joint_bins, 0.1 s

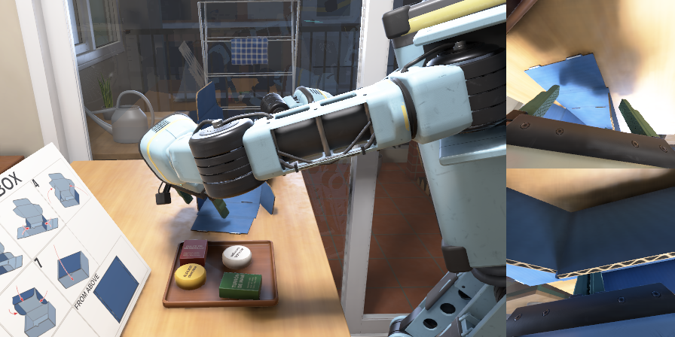R joints 62 37 -52 93 40 -70 30, 591 -225 18, 48 12 -87, -24 97 0, 2. L joints 92 25 -88 68 105 -67 -72, 550 76 37, -14 -48 -87, 96 -29 1, 110. Torso joints 461. Base. Camera 87 892 496, 36 -86 -37, -93 -38 -1

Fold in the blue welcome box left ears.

128 128 128 128 128 128 128 0 128 127 128 127 128 128 127 255 128 128 128 128
